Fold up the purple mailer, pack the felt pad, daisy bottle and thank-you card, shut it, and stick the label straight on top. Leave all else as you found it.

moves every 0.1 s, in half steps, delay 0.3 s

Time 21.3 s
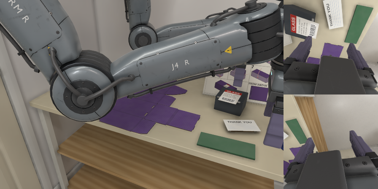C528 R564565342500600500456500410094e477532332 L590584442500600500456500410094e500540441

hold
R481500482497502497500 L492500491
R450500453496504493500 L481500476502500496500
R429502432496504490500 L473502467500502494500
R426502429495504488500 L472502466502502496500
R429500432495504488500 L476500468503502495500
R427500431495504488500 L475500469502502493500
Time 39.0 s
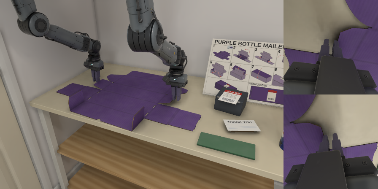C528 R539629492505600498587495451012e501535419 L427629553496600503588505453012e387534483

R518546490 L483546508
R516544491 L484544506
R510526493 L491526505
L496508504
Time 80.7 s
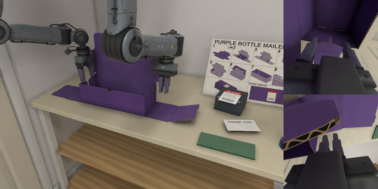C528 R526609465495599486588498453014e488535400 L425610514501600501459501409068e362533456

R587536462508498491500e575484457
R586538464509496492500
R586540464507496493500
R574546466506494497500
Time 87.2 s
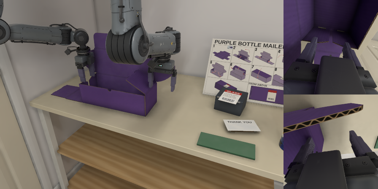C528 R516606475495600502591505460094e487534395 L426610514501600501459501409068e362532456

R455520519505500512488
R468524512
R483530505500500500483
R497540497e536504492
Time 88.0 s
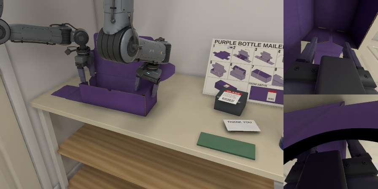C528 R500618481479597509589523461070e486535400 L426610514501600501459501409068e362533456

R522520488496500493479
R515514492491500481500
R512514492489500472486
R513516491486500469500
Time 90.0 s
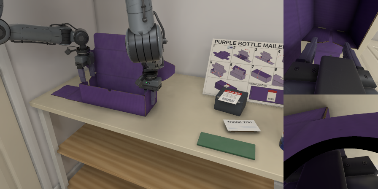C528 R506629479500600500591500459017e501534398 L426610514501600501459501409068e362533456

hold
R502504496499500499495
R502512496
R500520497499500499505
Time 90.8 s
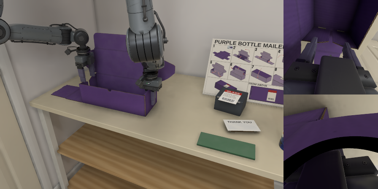C528 R507629479501600500591500459013e502534398 L426610514501600501459501409068e362532457

hold
hold
hold
hold
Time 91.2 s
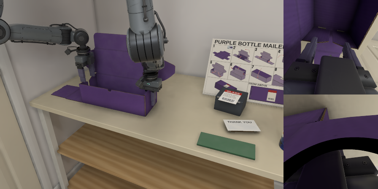C528 R507629478500600500591500459013e502534398 L426609514501600501459502409068e362533456

L496478501501494499495
R500502500500500500505 L493456501503488495500
R500504500 L490468504508480491495
R500504500 L488494508509472489500
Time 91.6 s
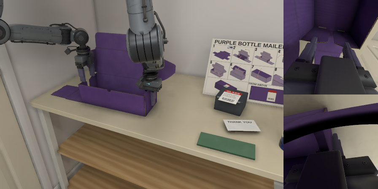C528 R507629479500600500591500460013e501534398 L426609514501600501459502409068e362532455

R500506500 L485506511511468488495
R500508500 L487508509512468487500
R506508497 L484508509512470487495
R513508494 L484508509512470487500
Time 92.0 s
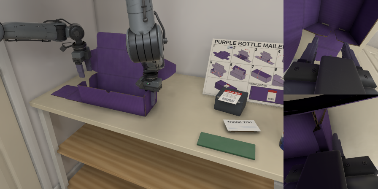C528 R507630479500600500591500460013e501534399 L423604516507599508477509403058e355530451

R520508490 L485508508511468488495
R522508486 L485508508511468488500
R524508484 L484510509512468487495
R522508486 L482510510512470487500e488488478
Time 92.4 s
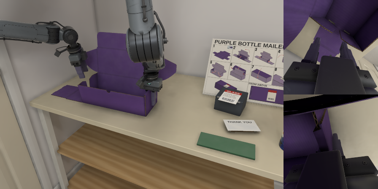C528 R508630479500600500592500460013e502534398 L420605518514597519502519402048e346526451

R522508486 L482510510511470488495
R524508484 L480510510511468488500
R522508486 L477510513509468486495
R521508487 L472512514506470486500
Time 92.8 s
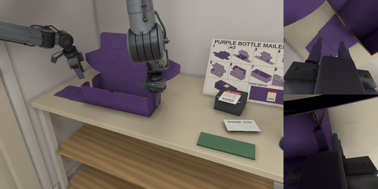C528 R512630477500600500592500460013e503534397 L416607520517593531528526407038e343523446

R522508486 L465518518499470484495
R522508486 L456524520492472483500
L449526524490472482495
R505508493 L448528525488472481500
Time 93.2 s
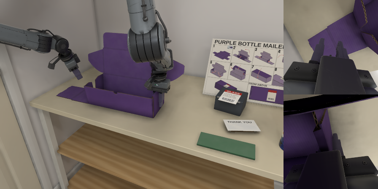C528 R517630475500600500592500460013e503533396 L410610523518590540552526419028e344522441

L448530525488472481495
L449530524488472484500
L457530517485476492496
L464530514481480503500
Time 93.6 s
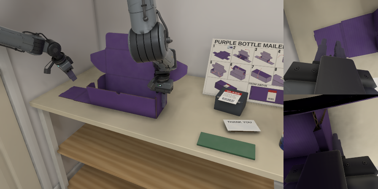C528 R519630474500600500591500460013e504533396 L399616529522590538572511431018e346523440

L468530510475482511500
L471530504472482517500
L474530501473484518500
L477530502473486518500
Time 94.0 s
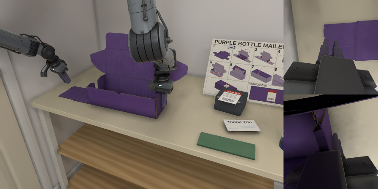C528 R519630474500600500592500460013e504533396 L390623532519593530583501444014e350526446

L476530503473484518500
L479526503475486517500
L486516499484492512500
hold
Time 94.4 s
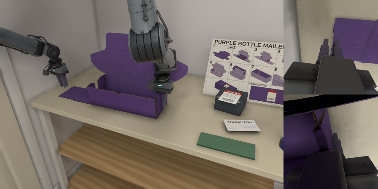C528 R519630474500600500592500460013e504533396 L384630533504599511589502455014e356531456

hold
hold
L501514499500498500500
L503528497
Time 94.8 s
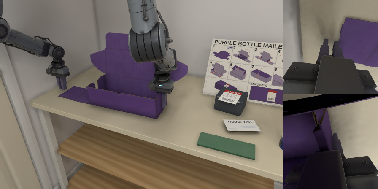C528 R519630473500600500592500460013e504533396 L382633533497600501591504460014e359532460

L510520493
L516506491
R497508497 L515504492
L513502494
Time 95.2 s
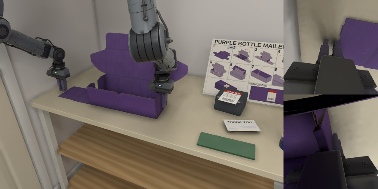C528 R519630473500600500592500460013e504533396 L382636533497600501592504460014e359532461

L513494494
L513484494
L513474491
L515466492
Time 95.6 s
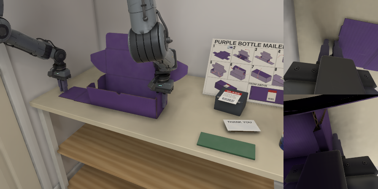C528 R520630473500600500591500460013e504533396 L383636532496600502592505461013e359532461

L520460490
L526454487
L533452483
L542454481
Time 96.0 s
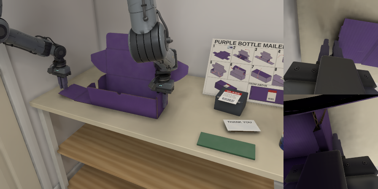C528 R520630473500600500591500460013e504533396 L384629532495600502592505461013e359532457

L549458477
L548470479
L509504495
L465536515
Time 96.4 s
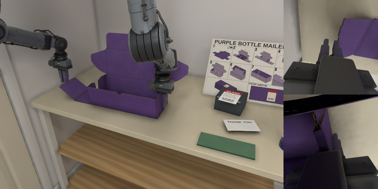C528 R520630473500600500591500459013e504533396 L390618529495600501592505460013e361531451

L442552522
L449562521
L464568516
L477566510
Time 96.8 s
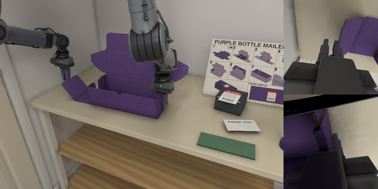C528 R520630473500600500591500460013e504533396 L388620530496600501592504460014e361532453

L489540502
hold
L497500500
hold
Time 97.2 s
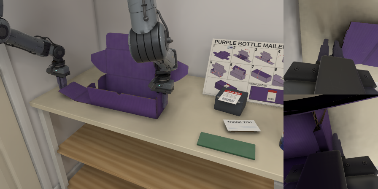C528 R520630473500600500591500460013e504533396 L382635533497600501592503460014e359532461

L500500500
L510500496
L520498493
L522484491
L525468489
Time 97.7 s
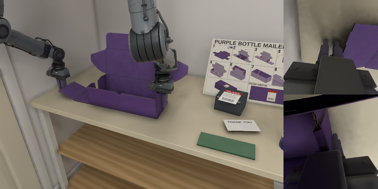C528 R520630473500600500591500460013e504533396 L382635533497600501592504460014e359532461

L531464486
L532466485
L536470484
L539474481
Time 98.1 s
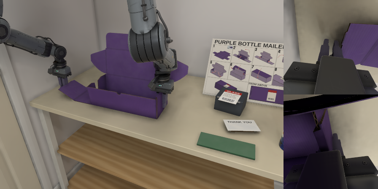C528 R520630473500600500591500460013e504533396 L386630532496600501592504460013e360532457

L533472483
L531476486500500500540
L519486491500500500540
L506496497500500500540
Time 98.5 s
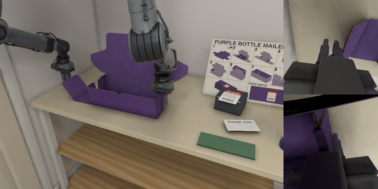C528 R520630473500600500591500460013e504533396 L393623528497600501592503460014e361532452

L500500500500500500540
L500500500500500500540
L500500500500500500540
L500500500500500500540
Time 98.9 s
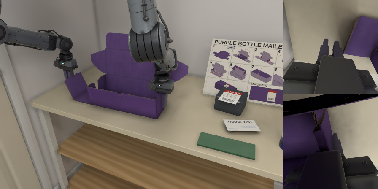C528 R520630473500600500591500460013e504533396 L397620527497600501592503460028e362532452

L497500500500500500530
L497500500
hold
L499506501
